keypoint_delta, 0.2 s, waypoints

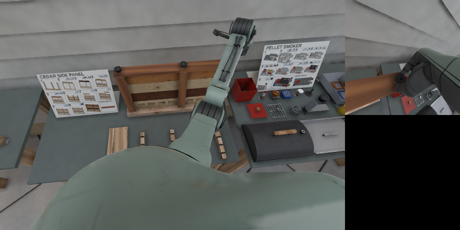R 305 591 676, -1 100 1, 60 0 80, 15, tips 19 33 148, 20 80 150, 8 54 76, -13 52 68. Base. Head -24 60. Camera 1688, 0 87 50, 100 0 0

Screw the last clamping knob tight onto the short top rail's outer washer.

R500501501505500515496501481t502512498i502488497m500500500r500500500 B500500500
